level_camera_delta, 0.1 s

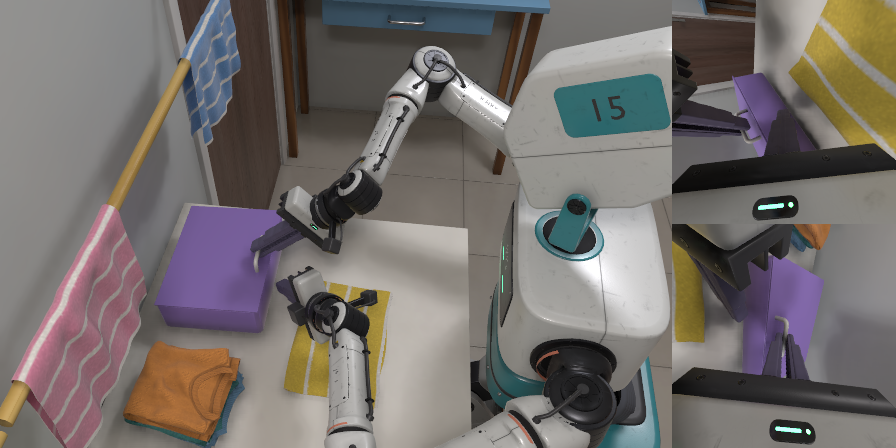R -151 938 786, -74 67 8, -67 -74 8, 8. L -106 1005 741, -46 54 70, 30 84 -46, 0. Base. Camera 1054, 0 74 67, 100 0 0

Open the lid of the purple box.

R496505501501500501499 L500502496497499498500
